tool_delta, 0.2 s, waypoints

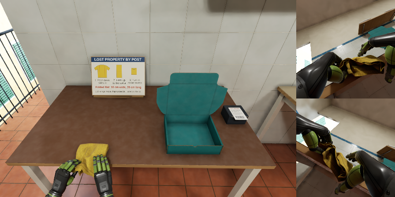R -261 782 461, -34 27 90, -9 -96 26, 96, tips 15 -12 123, 21 106 124, 4 107 126, -13 107 122, -28 104 102. L -355 764 458, 37 27 89, -10 96 -25, 1, tips 17 -47 120, 16 -64 125, 4 -62 125, -13 -57 122, -28 -58 110. Base. Camera 1572, 0 60 80, 100 1 0

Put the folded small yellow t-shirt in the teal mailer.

R498502503500501499500t500500500i500500500m500500500r500500500l500500500 L500501500500500500499t504472483i504526489m501513494r500501499l500499500 B500500500
